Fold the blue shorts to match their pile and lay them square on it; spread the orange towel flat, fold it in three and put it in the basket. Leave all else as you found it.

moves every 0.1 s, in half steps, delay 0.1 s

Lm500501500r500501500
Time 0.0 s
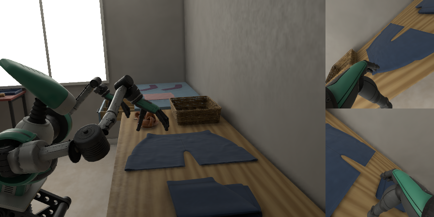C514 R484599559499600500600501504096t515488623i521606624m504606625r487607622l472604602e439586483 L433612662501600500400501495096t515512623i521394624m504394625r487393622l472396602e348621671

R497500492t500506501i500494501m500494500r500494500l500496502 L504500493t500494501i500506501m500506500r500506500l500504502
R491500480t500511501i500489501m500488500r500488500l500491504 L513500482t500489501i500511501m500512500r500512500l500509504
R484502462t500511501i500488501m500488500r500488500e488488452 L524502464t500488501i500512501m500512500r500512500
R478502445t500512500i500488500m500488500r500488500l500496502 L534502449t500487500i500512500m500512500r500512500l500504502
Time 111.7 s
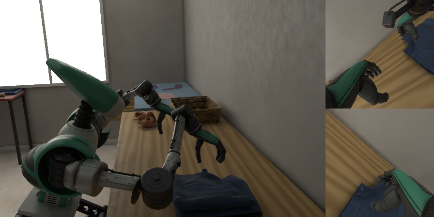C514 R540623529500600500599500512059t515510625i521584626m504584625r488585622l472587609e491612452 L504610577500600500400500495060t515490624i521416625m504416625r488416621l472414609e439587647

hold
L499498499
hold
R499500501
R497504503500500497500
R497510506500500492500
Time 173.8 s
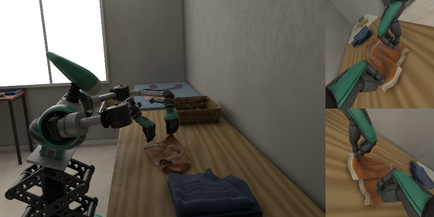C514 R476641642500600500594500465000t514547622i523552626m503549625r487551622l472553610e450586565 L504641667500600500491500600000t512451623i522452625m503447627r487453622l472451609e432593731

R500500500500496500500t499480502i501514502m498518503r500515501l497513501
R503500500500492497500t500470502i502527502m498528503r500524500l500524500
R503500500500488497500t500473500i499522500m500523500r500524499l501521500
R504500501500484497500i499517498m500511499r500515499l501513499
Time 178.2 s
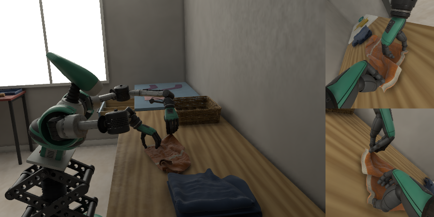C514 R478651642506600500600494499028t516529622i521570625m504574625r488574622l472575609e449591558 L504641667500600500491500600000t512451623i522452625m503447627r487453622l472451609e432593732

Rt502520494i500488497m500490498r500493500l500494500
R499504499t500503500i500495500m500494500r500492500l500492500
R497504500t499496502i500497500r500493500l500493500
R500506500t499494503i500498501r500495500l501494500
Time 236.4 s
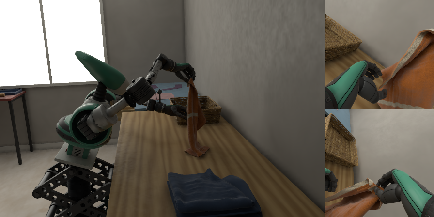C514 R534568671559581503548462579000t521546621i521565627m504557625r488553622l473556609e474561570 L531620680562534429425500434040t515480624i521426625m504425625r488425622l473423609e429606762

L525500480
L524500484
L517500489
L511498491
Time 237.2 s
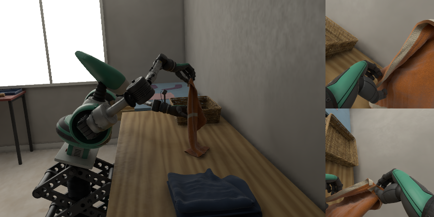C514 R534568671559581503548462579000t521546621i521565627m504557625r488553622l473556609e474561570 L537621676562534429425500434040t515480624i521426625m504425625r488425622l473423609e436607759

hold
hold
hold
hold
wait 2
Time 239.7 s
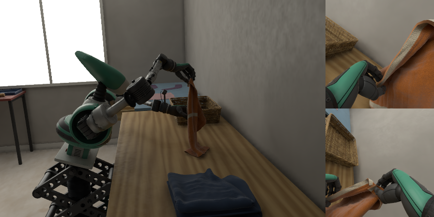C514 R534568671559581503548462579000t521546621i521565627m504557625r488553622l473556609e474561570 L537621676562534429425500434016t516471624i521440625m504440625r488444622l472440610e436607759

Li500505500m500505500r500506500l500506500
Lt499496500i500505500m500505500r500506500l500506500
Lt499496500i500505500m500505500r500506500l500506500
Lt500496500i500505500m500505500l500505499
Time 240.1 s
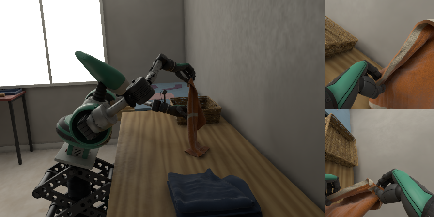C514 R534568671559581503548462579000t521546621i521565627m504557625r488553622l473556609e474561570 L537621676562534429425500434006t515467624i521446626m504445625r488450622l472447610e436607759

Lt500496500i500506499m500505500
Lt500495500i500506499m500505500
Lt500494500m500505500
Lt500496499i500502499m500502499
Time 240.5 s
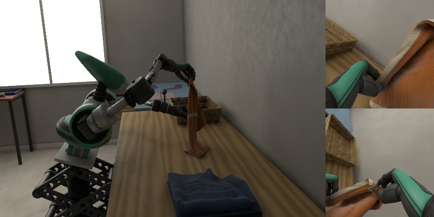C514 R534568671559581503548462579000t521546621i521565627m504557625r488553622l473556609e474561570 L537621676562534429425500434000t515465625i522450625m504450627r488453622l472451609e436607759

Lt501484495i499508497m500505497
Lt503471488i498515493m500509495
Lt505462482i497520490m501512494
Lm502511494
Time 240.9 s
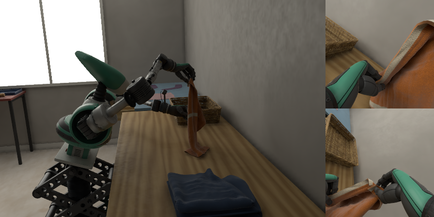C514 R534568671559581503548462579000t521546621i521565627m504557625r488553622l473556609e474561570 L537620676562534429425500434000t514464625i520451625m503452625r488453622l472451609e436607759

Lt505463482
hold
hold
hold
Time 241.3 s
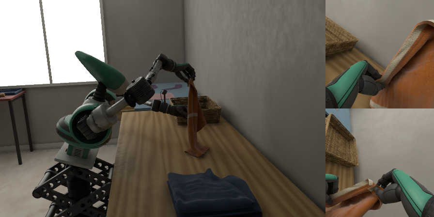C514 R534568671559581503548462579000t521546621i521565627m504557625r488553622l473556609e474561570 L537621676562534429425500434000t515462625i521450626m502452625r488453622l472451609e436607759

hold
hold
hold
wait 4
R499494493 L499492501504500499500
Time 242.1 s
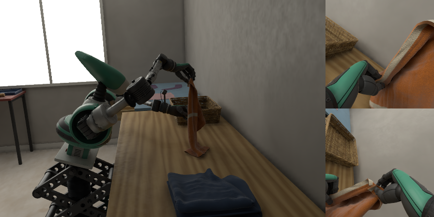C514 R534568671559581503548462579000t521546621i521565627m504557625r488553622l473556609e474561570 L537621676562534429425500434000t515462625i521450626m502452625r488453622l472451609e436607759

R500488486 L499484504507500499500
R503480477 L500474508513502498500
R503476472 L500466511517504497500
R503472466499498499500 L499460513520506497500
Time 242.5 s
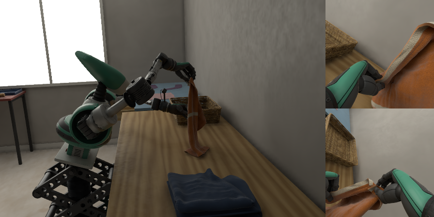C514 R535566668559581503548462579000t521546621i521565627m504557625r488553622l473556609e474561569 L537618677562537431425503434000t515462625i521450626m502452625r488453622l472451609e435606759

R503470463500498497500e488494475 L499456513521506496500e492474503
R503470463 L502454513524504496500
R505470463 L500454511524504496500
R504470465 L500456508523506497500
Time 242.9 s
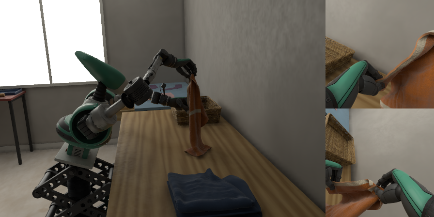C514 R536560660560580504546461580000t521546621i521565627m504557625r488553622l473556609e472560563 L537609680561547436422517439000t515462625i521450626m502452625r488453622l472451609e434600760

R505470466500500497500 L500454508523506497500
R504470467 L500452506523504497500
R504470467 L500450503523504497500
R505470469 L501452499523506497500
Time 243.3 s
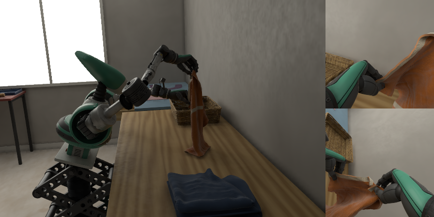C514 R537554653561579504546461580000t521546621i521565627m504557625r488553622l473556609e470560559 L537600682559556442421528446000t515462625i521450626m502452625r488453622l472451609e435596760

R504472470499500499500 L503452500523506497500
R505472472500500497500 L501450499521506496500e511476491
R504472473500500497500e490494487 L500448497523504494500e510472493
R504472473 L501448499524504496500e513474490
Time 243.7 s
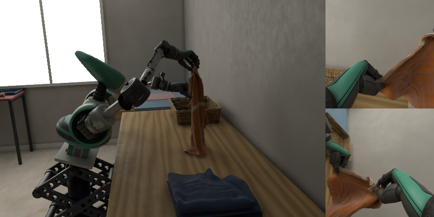C514 R538549648562579504545460580000t521546621i521565627m504557625r488553622l473556609e470560557 L537591682559562448420536453000t515462625i521450626m502452625r488453622l472451609e436593758

R504470473500500497500 L501448496523506497500e513474490
R504474473 L503450497523506497500e513476490
R505474475500500497500 L503448497521506496500e514474489
R504472476 L503446497521504496500
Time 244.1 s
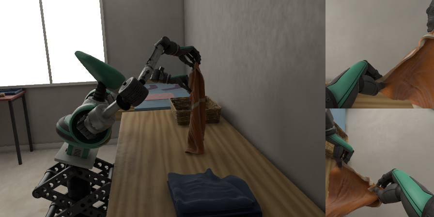C514 R539544642563578504545459580000t521546621i521565627m504557625r488553622l473556609e468559556 L538581682559569457419546463000t515462625i521450626m502453625r488453622l472451609e439588756

R503472477500500497500 L501446496521504496500
R504474476 L501448496524504496500
R507476476 L501448496524506496500m503509495
R507476476500502497500 L503448497523506497500
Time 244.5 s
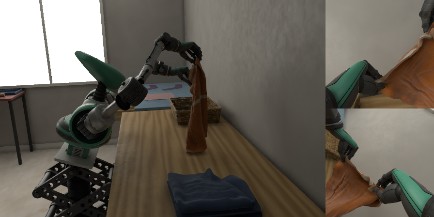C514 R540538637564577504544459580000t521546621i521565627m504557625r488553622l473556609e467558555 L539570681559573466420553473000t515462625i521450626m502453625r488453622l472451609e442583753

R505476477 L503448497523506497500
R505476477500500497500 L503448494521504496500e508470483
R507478476 L503450494521504496500e507468482
R508478474500500497500 L506450494521504496500m499510494
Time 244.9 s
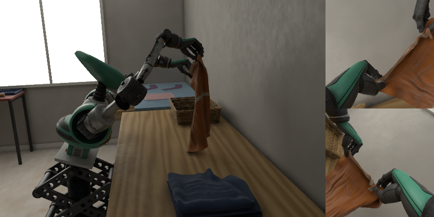C514 R542533632565576504543458580000t521546621i521565627m504557625r488553622l473556609e467558554 L540559681560577477420559487000t516462625i522450626m506452626r488453622l472451609e445575748

R508478474m501492496 L507450493521506496500
R510478476500500497500 L508450491521504496500
R511480477500500497500 L508450489521504496500
R513480476m500492496l500499500 L510450487521504496500
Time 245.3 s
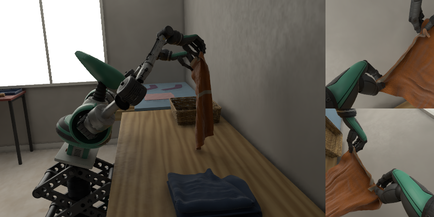C514 R544529628567575505543457580000t521546621i521565627m505557625r488553622l473556609e466558554 L541548679561578487421562499000t517462625i522450626m508452626r488453622l472451609e448569743

R513480476500502497500 L510450487521504496500
R513482476499502496500 L511450486520504497500e508466466
R514482477499500496500 L511452486520504497500
R513484479500500497500t498523488 L510454487520504497500
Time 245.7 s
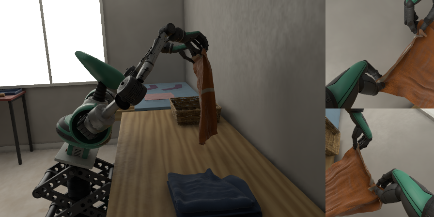C514 R547526624568573504542456580000t521546621i521565627m504557625r488553622l472555609e466557555 L543540677562578495423563509000t517462625i522450626m508452626r488453622l472451609e450564737

R513486482 L510460487518504496500
R510490484 L508468491514504497500
R506492489500500497500r500499500 L507476496508502497500
R503496494 L503488500504500499500
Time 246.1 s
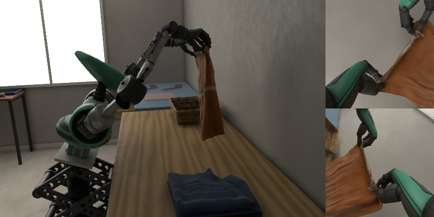C514 R550523620569573505541456580000t521546621i521565627m504557625r488553622l472555609e467557556 L546531674564577503424562520000t517462625i522450626m508452626r488453622l472451609e453559729

R501498496m501491496
hold
Ri498475491
Rt498524487
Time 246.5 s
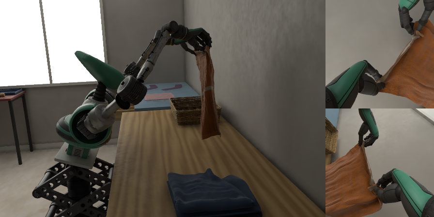C514 R550523619569572505541455580000t521546621i521565627m505557626r488552622l472555609e467557556 L546530673564577504424562521000t517462625i522450626m508452626r488453622l472451609e453558729

hold
hold
hold
hold
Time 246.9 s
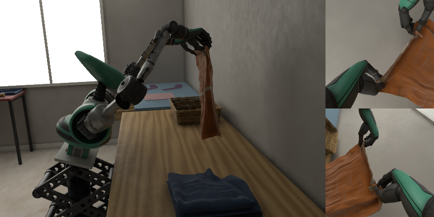C514 R550523619569572505541455580000t521546622i519566627m505556625r488552622l472555609e467557556 L546530673564577504424562521000t517462625i522450626m508452626r488453622l472451609e453558729

hold
hold
Rl500499500
hold
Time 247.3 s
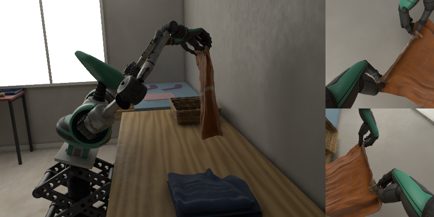C514 R550523619569572505541455580000t521546622i519566627m505556625r488552622l472555609e467557556 L546530673564577504425562521000t517462625i522450626m508452626r488453622l472451609e453558729

hold
hold
hold
hold
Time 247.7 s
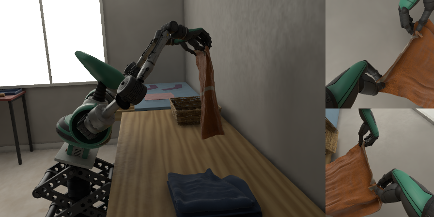C514 R550523619569572505541455580000t521546622i519566627m505556625r488552622l472554609e467557556 L546530673564577504425562521000t517462625i522450626m508452626r488453622l472451609e453558729

hold
R507500499 L507500504500500497500
R516502501497500500500e499494510 L516500504499498496500
R525504503496498499500 L525502503497498494500
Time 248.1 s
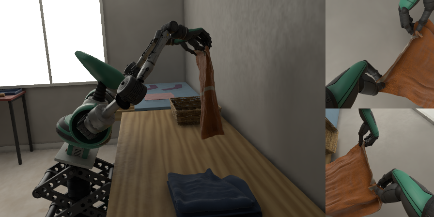C514 R551523619569572505541455580000t521546622i519566627m505556625r488552622l472554609e467557557 L547529673565576504425563521000t517462625i522450626m508452626r488453622l472451609e453559729

R531506503494498497500 L533504501499498493500
R537510505494496497500 L538506501497498492500
R540514505494496497500 L541506501497496489500
R540516505494496497500 L542508502497496489500
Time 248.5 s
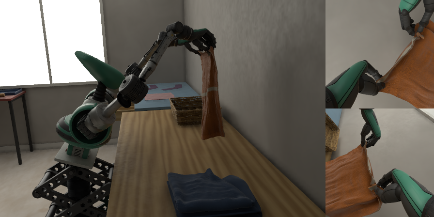C514 R556524620570571504538457582000t521546622i519566627m505556625r488552622l472554609e468557560 L553530673568573504428566519000t517462625i522450626m508452626r488453622l472451609e455560727

R538516504496496496500i501474491 L541510504497498492500e510506493
R541518504 L541514504497498494500
R542522502499500496500 L542518502
R538524501m500491495r500499500 L540526500500500497500
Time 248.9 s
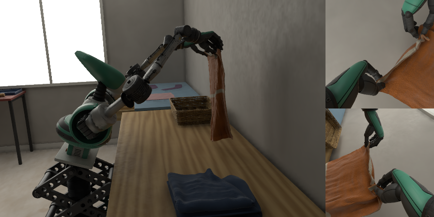C514 R565527621571570504535459584000t521546622i520565627m505556626r488552622l472554609e471558565 L561532674572569505431571517000t517462625i522450626m508452626r488453622l472451609e458561725

R533528501 L533528501
R516524501 L517526503
R503524500500500500500 L501522501
R487520499500500503500 L486522500500500500500
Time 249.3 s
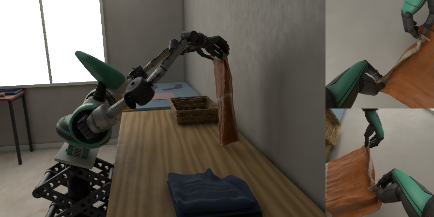C514 R572533622572569504535459584000t521546622i520565627m504556625r488552622l472554609e474562566 L568538674573569504432571517000t517462625i522450626m508452626r488453622l472451609e460565725

R479522499 L479522499500500503500
R470522496499500504500 L470522499500500506500
R465522496e486504455 L463522500500500506500
R459520496501500504500e484504456 L456520499e482500530
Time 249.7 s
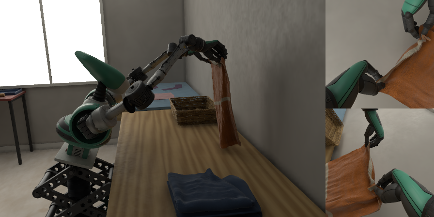C514 R567538621571571503536460584000t521546622i520565627m504556625r488552622l472554609e473564558 L564543674571570504430570516000t517462625i522450626m508452626r488453622l472451609e458567730

R455520498501500504500 L453520499500500503500e479502530
R455520498500500506500 L452520498500500506500e482500524
R455522498 L453524499
R456522496499500504500 L456522499500500506500
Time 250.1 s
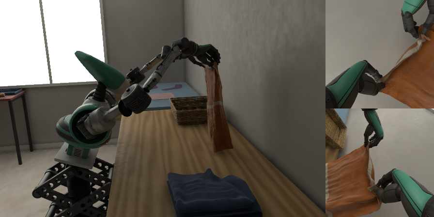C514 R558543621569573504537461584000t521546622i520565627m504556625r488552622l472554609e470566549 L554548673569572504428568516000t517462625i522450626m508452626r488453622l472451609e454567736

R459524496500500506500 L458524498500500506500
R463524497500500506500 L460524497500500506500
R466524497499500504500t498525487 L465526499
R466524497499500504500 L466526500500500503500
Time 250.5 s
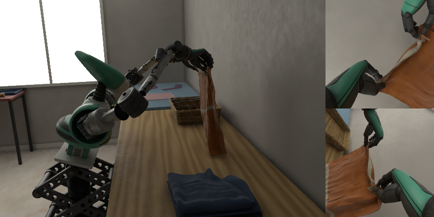C514 R550548620567574504538462584000t521546622i520565627m504556625r488552622l472554609e467569543 L546553673567574504427566516000t517462625i522450626m508452626r488453622l472451609e451569740

R467524499 L466524500500500503500
R469526497500500503500i500474490 L466524497501500504500e485502516
R469526497500500503500t498525486 L467526499500500506500e483500514
R466526497499500504500e483506478 L467526499
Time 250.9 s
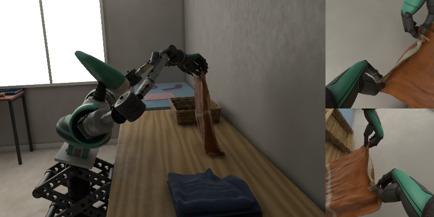C514 R543554620565576503539463584000t522546622i522565627m504556625r488552622l472554609e464571538 L539558672566575504425564516000t517462625i522450626m508452626r488453622l472451609e448570743

R467528499499500504500e483506478 L467528499500500503500
R467526499 L467526499500500503500
R469528497500500503500 L467526499
R469528497500500506500 L467528499501500504500
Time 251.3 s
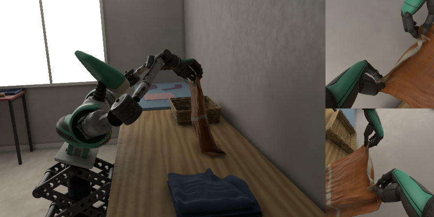C514 R536560619564577503539464585000t523546622i522565627m504555625r488552622l472554609e461573533 L532564672564577504424563516000t517462625i522450626m508452626r488453622l472451609e445572746

R470528499 L467528499
R470528499 L469528500499500504500
R469528497500500503500 L470528499499500504500
R469528497499500504500 L470528499
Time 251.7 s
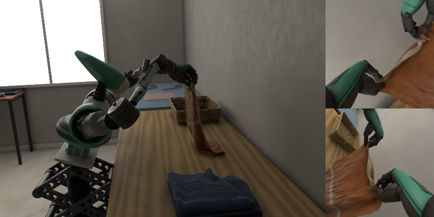C514 R530566619562578503540465584000t523546622i522565627m504555625r488552622l472554609e459576530 L526570672562578504423561516000t517462625i522450626m508452626r488453622l472451609e443574749

R472530497499500504500 L470530499501500504500
R472530497 L470530499
R472530497500500503500 L470530499500500503500
R473528499500500503500 L470528499500500503500
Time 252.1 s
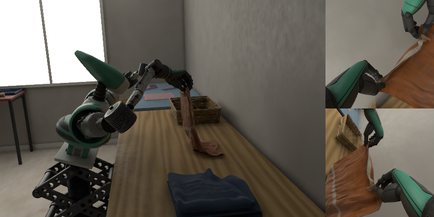C514 R525572619560580503541466585000t523546622i522565627m504555625r488552622l472554609e457578527 L520576671561579504421560516000t517462625i522450626m508452626r488453622l472451609e442575751

R476524499499500504500 L475526500
R482520499e487502490 L482520499500500503500
R487514499500500503500 L486514500500500503500
R493508499
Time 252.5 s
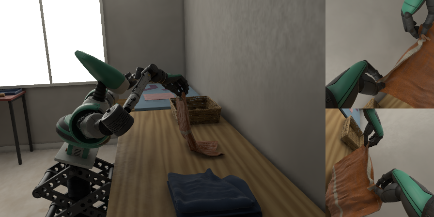C514 R520577618559581503542467585000t523546622i522565627m504555625r488552622l472554609e454579525 L515581671560580504421559516000t517462625i522450626m508452626r488453622l472451609e440577752

L497500500
hold
hold
hold
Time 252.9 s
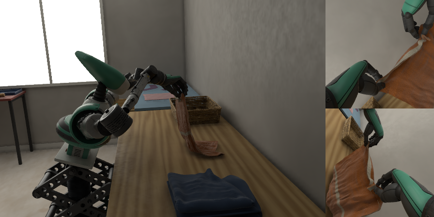C514 R519578618558581503542467585000t523546622i522565627m504555625r488552622l472554609e453580524 L514582671559580504420558516000t517462625i522450626m508452626r488453622l472451609e440578753

hold
hold
hold
hold
